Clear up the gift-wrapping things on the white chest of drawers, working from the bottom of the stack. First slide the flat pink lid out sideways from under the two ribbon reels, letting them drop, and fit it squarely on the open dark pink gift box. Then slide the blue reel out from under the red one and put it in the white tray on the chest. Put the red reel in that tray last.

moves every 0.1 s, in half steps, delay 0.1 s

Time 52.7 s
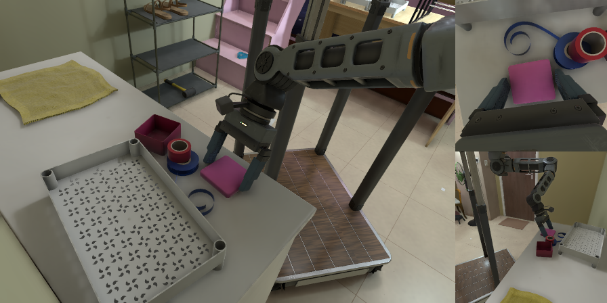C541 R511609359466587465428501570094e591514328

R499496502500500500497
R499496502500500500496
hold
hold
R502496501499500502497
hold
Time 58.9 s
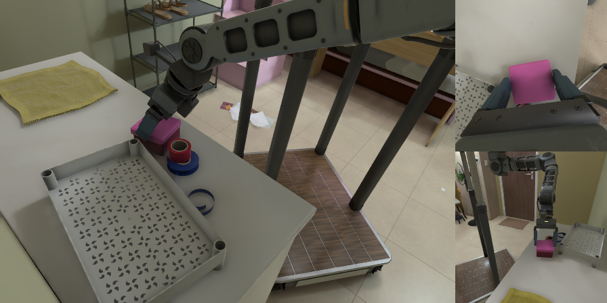C541 R470599384455587519538500592085e572509342

R486500511
R486498513
R489500512
R493500510
R498500508
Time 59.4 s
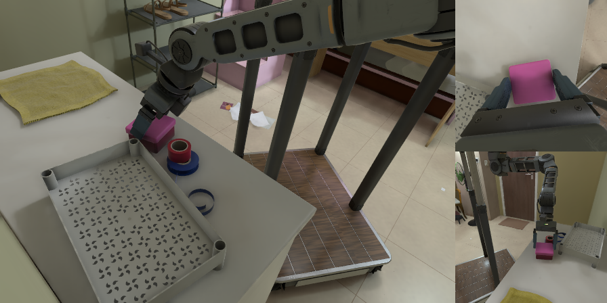C541 R466600386456588519539500592085e569511345

R501502507
R500504504
R501504503
hold
R504502502501498498496
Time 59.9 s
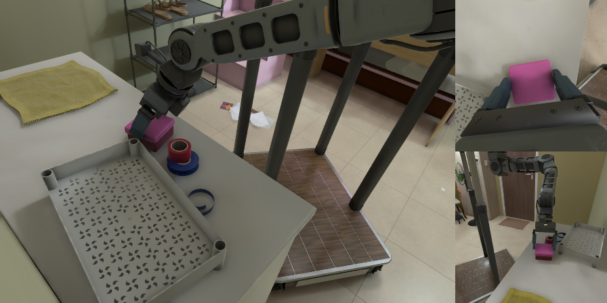C541 R466600387455587518539500592085e568512345

R504502502501498498509
hold
hold
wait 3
R504502502501500498510
hold
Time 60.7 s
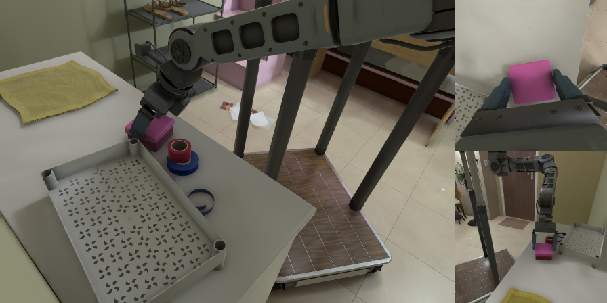C541 R466601387455587518538500592090e568512345

R501498503500500500500
R501496503
R504486502
R504468500
R508458497500494500500e510466494
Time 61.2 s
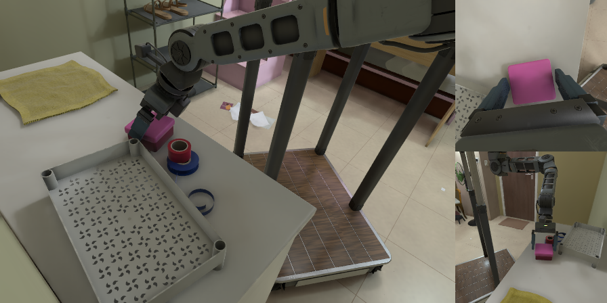C541 R466600387455588518538500592094e569511344

R513462493499484502500e508454497
R516474490498474504497e509450500
R518486487498468504500e504456505
R519494485498466504500e504462505
R521498486498466504500e503474504
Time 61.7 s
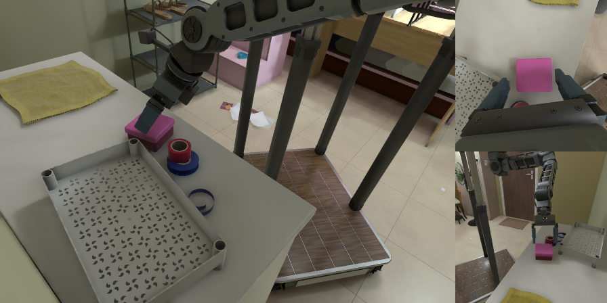C541 R470593384451587508518501598091e571499345

R522498487498466504500e504484500
R521498486498464504500e503494499
R521498486498464504500e504500497
R521498486500466504500e505504494
R522496487500466504500
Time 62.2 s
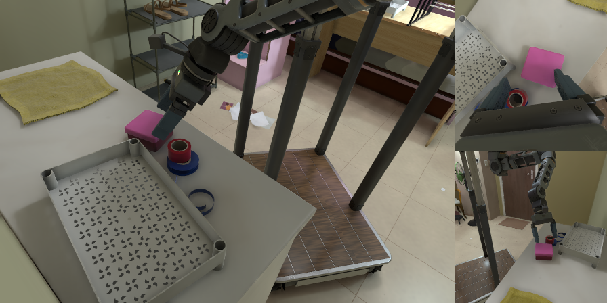C541 R476594380448585491486502599091e572497344

R523496485498466504500
R523498485498464504500
R523498485498464504500
R522498487498466504500
R524498488498466504500e492502507
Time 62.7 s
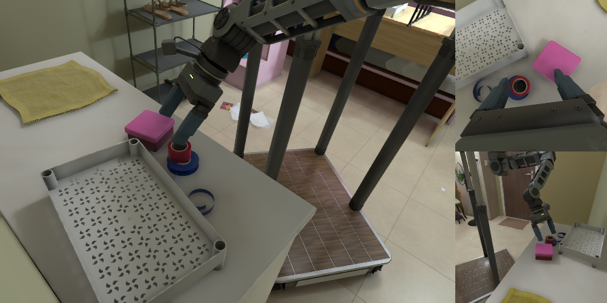C541 R481594375450583473454502589091e572499343

R524498488498466504500
R523496485498466504500
R524498488499466502500
R523498490499468502500
R521498490497474501500
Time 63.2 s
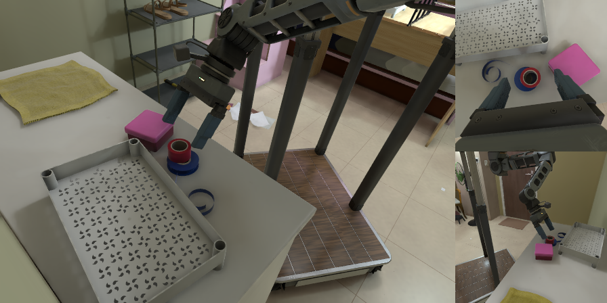C541 R488594371459581458429500570091e570501345

R514498494497480501500
R508496497499488502500
R504496500
hold
hold
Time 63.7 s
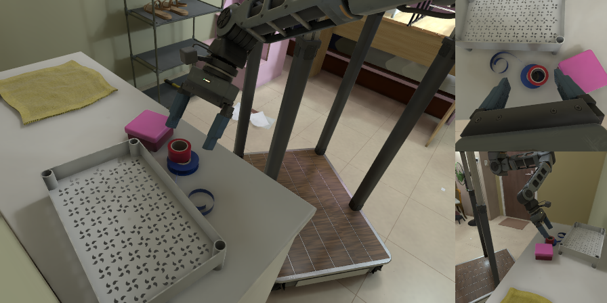C541 R490594369464580452420500560091e569502345

R497514496e496506503
R493532492
R490544488
R490548488498500499500
R495542493
